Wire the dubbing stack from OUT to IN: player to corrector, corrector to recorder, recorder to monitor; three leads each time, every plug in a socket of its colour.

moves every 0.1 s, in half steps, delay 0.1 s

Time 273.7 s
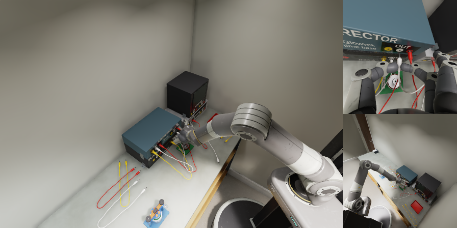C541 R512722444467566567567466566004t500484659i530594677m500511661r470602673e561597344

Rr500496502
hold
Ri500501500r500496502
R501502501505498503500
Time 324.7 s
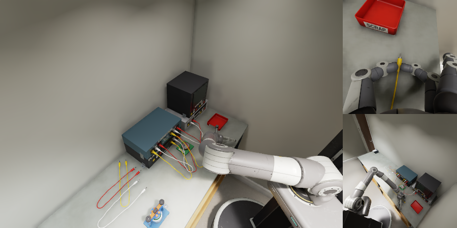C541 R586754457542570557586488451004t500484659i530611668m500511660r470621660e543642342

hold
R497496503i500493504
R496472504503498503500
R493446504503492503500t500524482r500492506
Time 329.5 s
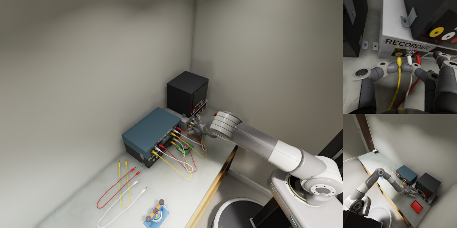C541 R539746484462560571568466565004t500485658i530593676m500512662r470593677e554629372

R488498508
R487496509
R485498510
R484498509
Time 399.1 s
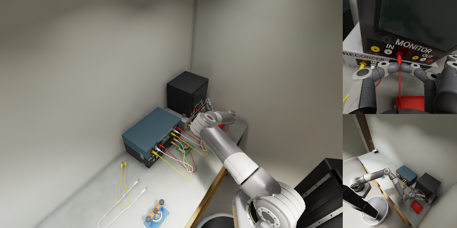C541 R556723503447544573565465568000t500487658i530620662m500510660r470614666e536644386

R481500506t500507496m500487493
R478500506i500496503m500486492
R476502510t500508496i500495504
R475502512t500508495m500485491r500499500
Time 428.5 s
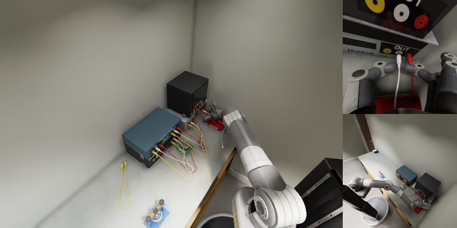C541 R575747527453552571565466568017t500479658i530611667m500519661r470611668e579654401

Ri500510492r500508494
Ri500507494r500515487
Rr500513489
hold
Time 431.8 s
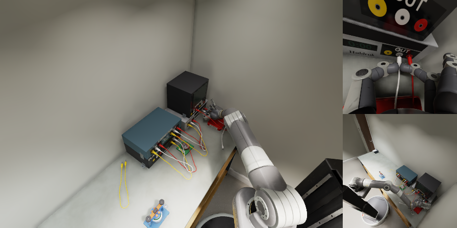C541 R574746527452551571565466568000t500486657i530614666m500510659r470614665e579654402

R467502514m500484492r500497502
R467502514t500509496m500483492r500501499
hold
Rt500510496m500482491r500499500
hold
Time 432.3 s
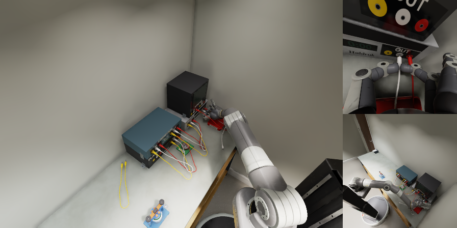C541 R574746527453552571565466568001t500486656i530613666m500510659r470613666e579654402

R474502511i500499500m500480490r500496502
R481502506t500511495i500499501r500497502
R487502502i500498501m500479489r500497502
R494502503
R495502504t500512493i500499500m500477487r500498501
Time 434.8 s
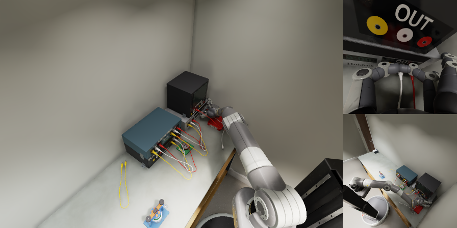C541 R568744531451550571564466568000t500488655i530609669m500505657r470602673e578657401

Rt500513493i500493504m500479486
R501502503500500500500 B500500500
Rt500514492i500493504m500478485
hold
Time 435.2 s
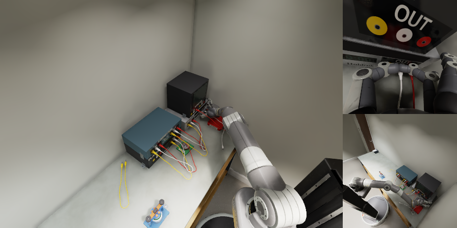C541 R568743531452550572565465568000t500488655i530607670m500505657r470601673e578656401

hold
hold
R501516503498500499500t500513492m500479485r500501500
R501524503496500498500t500506496i500503498m500490492r500508496
R503524504t500495501i500509494m500506500r500516490
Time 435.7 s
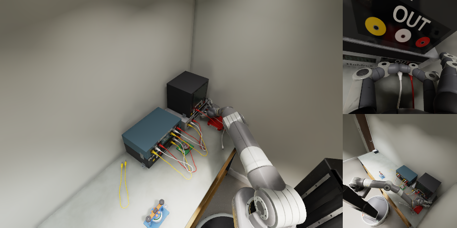C541 R568743532452550572565465568000t500488655i530607670m500505657r470602673e579656401

R503524502t500488503i500516488m500516503r500516489
R516522493t500487504i500515489m500516504r500514489
R529520482t500487505m500515506r500510492
R534520480t500494502m500513506
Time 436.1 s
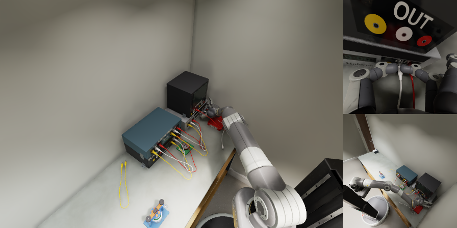C541 R568744531452551571564466568008t500481656i530621660m500512655r470619662e579657401

R522504485t500500501m500503502
R515498490t500502500m500499500r500502498
Rm500497499r500503498
Rt500502500
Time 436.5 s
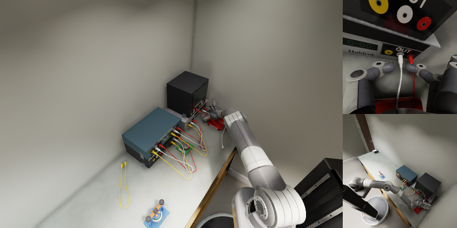C541 R574747528452551571564465568023t500476658i530625657m500522661r470621660e580655402

Rr500504496
Rt500503500m500496500r500505496
Rt500504500m500495500r500504496
Rt500504500m500495500r500504496
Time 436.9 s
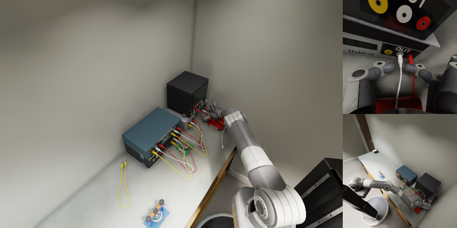C541 R574747528452552571564466568018t500478658i530625657m500520660r470621661e580655402

Rt500504500m500495500
R502500501499498502500t500504500m500495500
Rt500504500m500495500
Rt500504500m500501500
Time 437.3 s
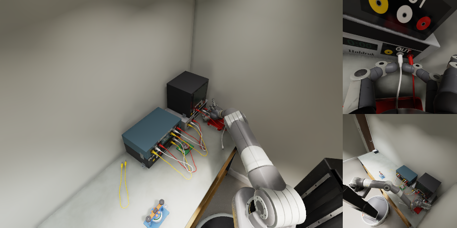C541 R574747527452551571564466568007t500483658i530625657m500513661r470621660e580655402

Rt500504499m500501499
Rt500505499
hold
Rt500503498i500499501m500494497r500503498
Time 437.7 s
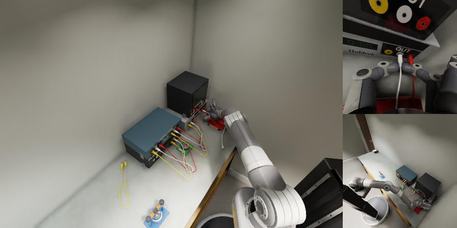C541 R574747527452551571564466568004t500487658i530625657m500515660r470621660e580655402

Rt500510492i500496503m500480488r500497502
Rt500518487i500493506m500469478r500492506
Rt500521485i500493506m500467475
R500500500i500492506r500492506
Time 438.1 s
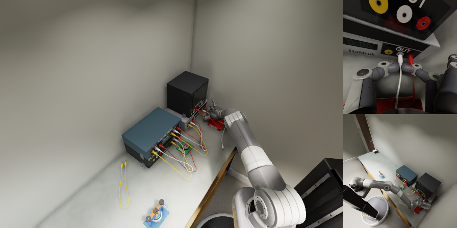C541 R574747528452551571564466569002t500487658i530621660m500513660r470618662e580655402

Rt500522484i500492506m500466474r500492505
Ri500492506r500492505
Rt500523483i500492505r500492505
R499500502i500493504m500466473r500492505
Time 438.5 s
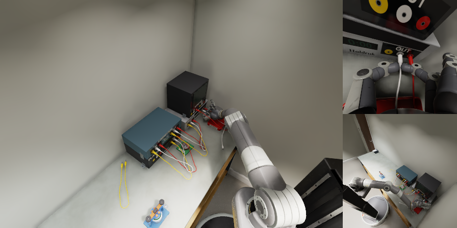C541 R574747527451551570564466569002t500487659i530611668m500512660r470607669e581655402

Ri500496502r500492505
Ri500494503r500492504
Ri500494503
Ri500494503
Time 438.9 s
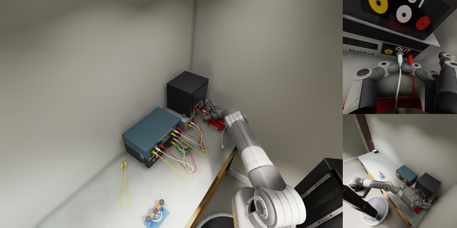C541 R574747527451552570564466569002t500487659i530603673m500512660r470598675e581655402

Ri500495503r500498501
Ri500495502
hold
R493500501
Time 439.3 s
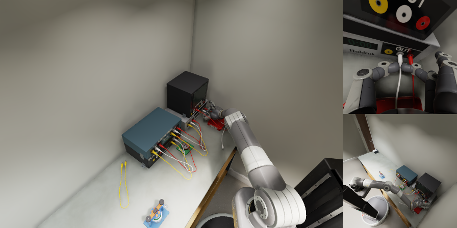C541 R574747527451552570564466569002t500487659i530595676m500512660r470595676e581655402

R488500500
R484500500
R482500504
R479500505
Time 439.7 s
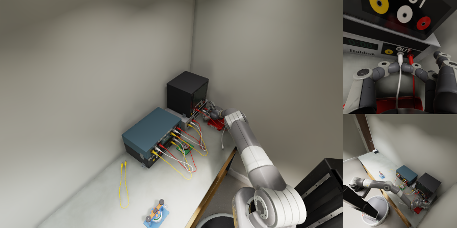C541 R574747527452552571564466569002t500487659i530595676m500512660r470595676e580654402

R476500507
R472500510
R469500510
R467498514
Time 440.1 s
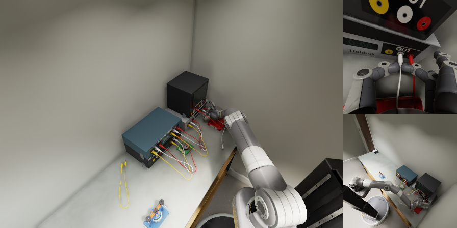C541 R574747527452552571564466569002t500487658i530595676m500513660r470595676e580655402

R465498515
hold
R465500515
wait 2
R482500508t500520486i500503499m500468477r500503499
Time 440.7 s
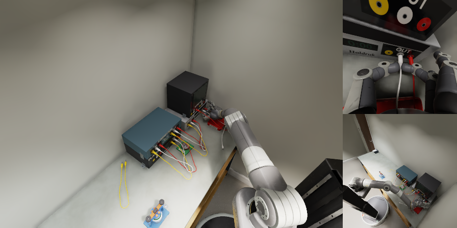C541 R573747527452552571564466568002t500488658i530595676m500513660r470595676e580655402

R495500504t500509493i500514493m500482489r500514492
R498500504t500495498i500517491m500500498r500523486
R497496501t500490500i500520487m500508500r500520487
R507480483498494499500t500489500i500515489m500510501r500517488
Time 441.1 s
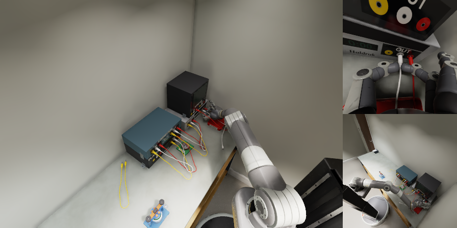C541 R573746528451551570564466569004t500486657i530609669m500512659r470612667e581655402

R525460464497488498500t500492501i500513490
R548442442493474496500t500497500m500503500r500506495
R559436427489456491500
R563436423488448489500m500499500
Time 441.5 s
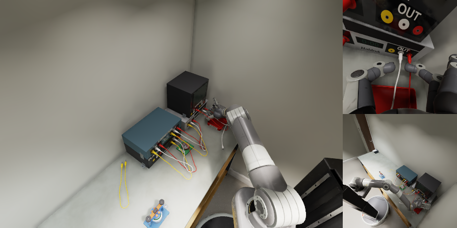C541 R580737518443555561552467578021t500477658i530624658m500521660r470625657e585643401

R561440424488446489500e556490499
R555444421488444489500
R553444417488444489500
R550444409491444488500
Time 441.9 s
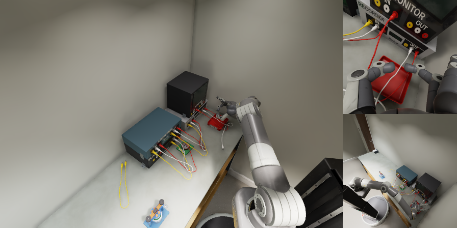C541 R593725500431565531515470594020t500477657i530625657m500520660r470625657e596640400

R544444401491444488500
R534444393491444488500
R525446388490446490500
R517450383489450491500
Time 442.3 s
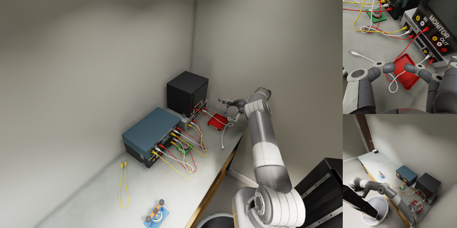C541 R601714481430572504479474594020t500477658i530625657m500520660r470625657e599633399

R508458383489454491500e474434481
R497472382489450491500e465442481
R489494389489446491500e465456485
R482534417490440492500e466496499
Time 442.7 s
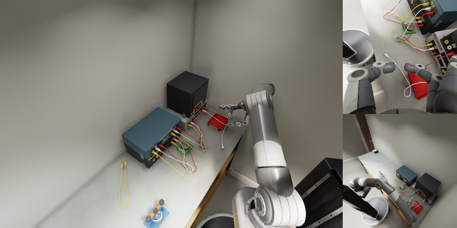C541 R603706455439576477446482582020t500477658i530625657m500520660r470625657e594618394

R475574450492438493500
R470604484492444493500
R471614507496450495500
R476606519497460496500
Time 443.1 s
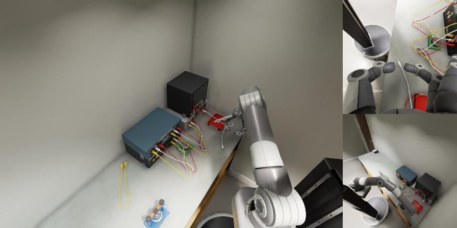C541 R598723443462577449413489549020t500477658i530625657m500520660r470625657e587629398

R481588522499472497500
R486564517501480498500
R489542512502488501500
R493520508502494501500
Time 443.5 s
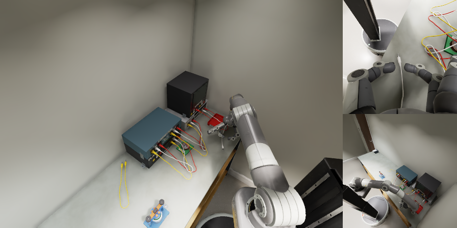C541 R594741447474577441405491530020t500477658i530625657m500520660r470625657e587646402

hold
hold
hold
hold
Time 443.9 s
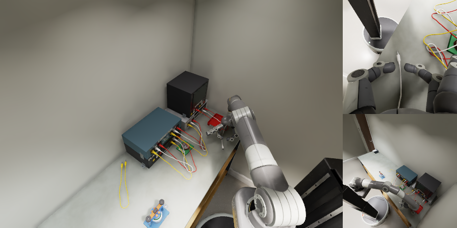C541 R594742447475577441405491528020t500477658i530625657m500520660r470625657e587647402

hold
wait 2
R496514491500502500500
R493530480497502501500e483506498
R491540475
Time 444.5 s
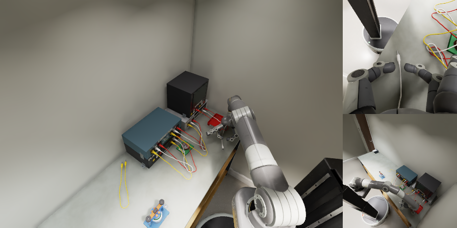C541 R594743447475577441405491529020t500477658i530625657m500520660r470625657e587647402

R492542477497502501500
R493534484
R496526491
R496514495
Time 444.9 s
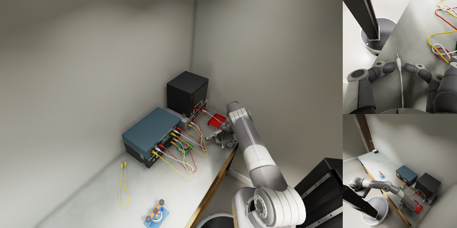C541 R592752442473575440405491530020t500477658i530625657m500520660r470625657e584651402

hold
R500500500
hold
Rt500504500m500496500
Rt500505500m500495500
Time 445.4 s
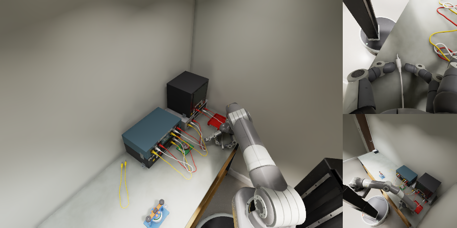C541 R591754441473576440405491530020t500477658i530625657m500520660r470625657e584651402

Rm500495500
Rt500504500m500495500
Rt500503500m500495500
Rt500503500m500495500
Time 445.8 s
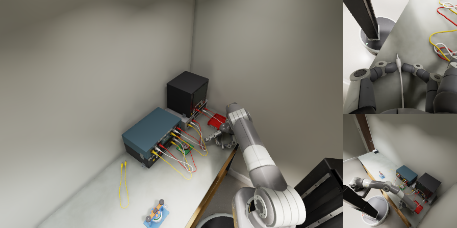C541 R591754441473576440405491530009t500482658i530625657m500514660r470625657e584651402

Rt500504500m500495500
Rt500501500m500498500
Rt500507495i500498502m500487492r500498502
Rt500515490i500495504m500475482r500494505
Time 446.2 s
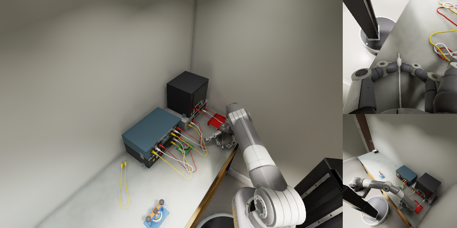C541 R591754441473576440405491530004t500484658i530625657m500511661r470625657e584651402

Rt500521484i500492507m500467472r500491507
Ri500492506r500492506
Rt500524483i500492506m500465472r500492506
Ri500492506m500466473r500492506
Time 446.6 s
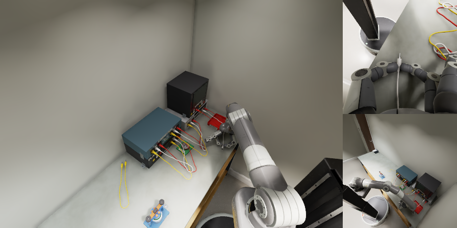C541 R591753441473576440405490530004t500483659i530618663m500510660r470619661e584650402

Rt500524481i500492505m500467474
Rt500525481i500492505r500492506
Rt500519487i500496502m500475483r500495504
Rt500506497i500503498m500492496r500499501
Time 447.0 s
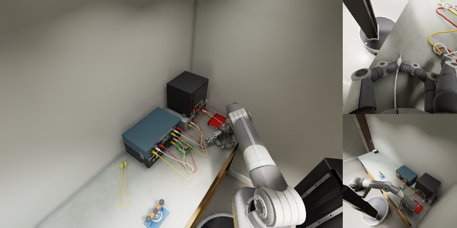C541 R591753442473576441405489530003t500483660i530606671m500510660r470617663e584650402

Rt500499500i500506497m500501500r500501499
Rt500497500m500502500
Rt500496500m500504500
Rt500495500i500501499m500505500
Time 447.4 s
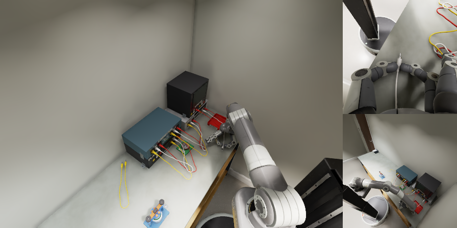C541 R592753441473576441405490530005t500482660i530612668m500510660r470619662e584650402

Rt500495499i500506495m500508500r500502498
Rt500498498i500508493r500504497
Ri500510492r500505496
Ri500507494r500505496
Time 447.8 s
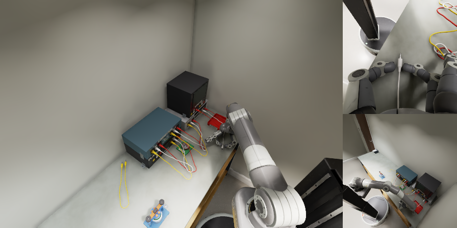C541 R592754441473576440405490530017t500477659i530616664m500518660r470621660e584650402

Ri500505496r500502498
hold
Rt500501500r500499500
hold
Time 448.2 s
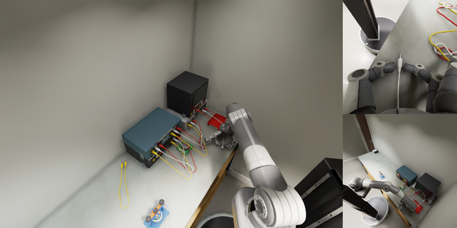C541 R591754441473576440405491530018t500477658i530624657m500519660r470625657e584651402

hold
R498502499r500501500
R498504499497500501500
R498504499496502503500
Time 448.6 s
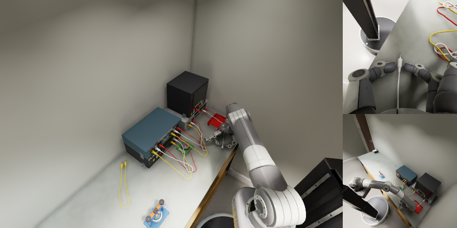C541 R591754441473575440405491530018t500478658i530624657m500519660r470626656e584651402

R498504499497502501500
Rr500501499
Rr500502498
hold
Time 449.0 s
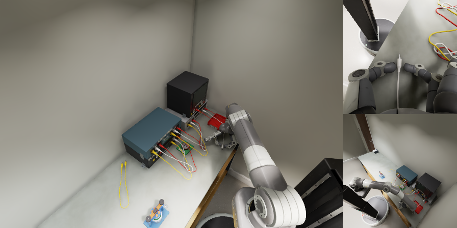C541 R591754441472574439405490531017t500478658i530624657m500519660r470626655e585653402

hold
Rt500505500m500495500r500498501
hold
Rm500495500
Rt500504500m500495500
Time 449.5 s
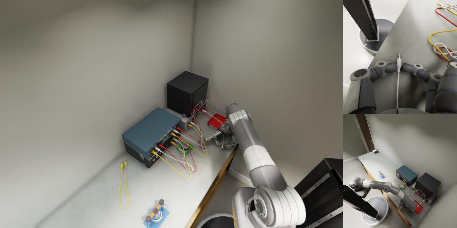C541 R591754441472574439406490531009t500483658i530624657m500515660r470624658e585653402

R501504498498500499500m500495500
Rt500504500m500495500r500501499
Rt500503498m500494497r500501499
Rt500511493i500497503m500481488r500498502
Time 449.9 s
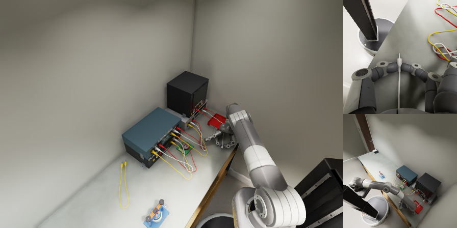C541 R591754442471574439406489531004t500484659i530624657m500512661r470623658e585653402

R502504497t500518487i500493506m500471477r500494505
Rt500521484i500491507m500467473r500490508
Rt500523484i500490508m500465473r500489509
Ri500493505r500488509
